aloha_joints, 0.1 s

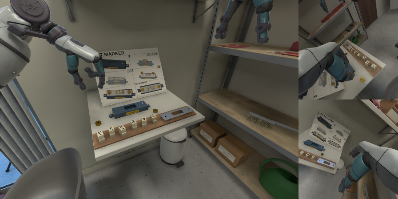R joints 148 75 -64 113 -89 102 -142, 593 -407 371, 0 0 -100, 100 0 0, 119, tips 21 -14 152, 30 130 154, 6 130 155. L joints 117 30 -50 88 104 -96 -37, 751 49 203, 1 0 -100, 13 99 0, 25, tips 21 -26 154, 22 -88 155, 8 -54 93. Torso joints 274. Camera 266 -26 397, 82 -26 -51, -30 -96 0
[2.039, 0.524, -0.875, 1.529, 1.817, -1.669, -0.650, 0.21, 0.021, -0.026, 0.154, 0.022, -0.088, 0.155, 0.008, -0.054, 0.093, 2.582, 1.305, -1.119, 1.980, -1.562, 1.774, -2.482, 1.00, 0.021, -0.014, 0.152, 0.030, 0.130, 0.154, 0.006, 0.130, 0.155, 0.274]

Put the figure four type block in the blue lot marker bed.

[2.053, 0.406, -0.916, 1.431, 1.911, -1.783, -0.909, 0.18, 0.021, -0.027, 0.154, 0.022, -0.086, 0.155, 0.008, -0.054, 0.092, 2.581, 1.306, -1.119, 1.980, -1.561, 1.773, -2.482, 1.00, 0.021, -0.014, 0.152, 0.030, 0.130, 0.154, 0.006, 0.130, 0.155, 0.274]
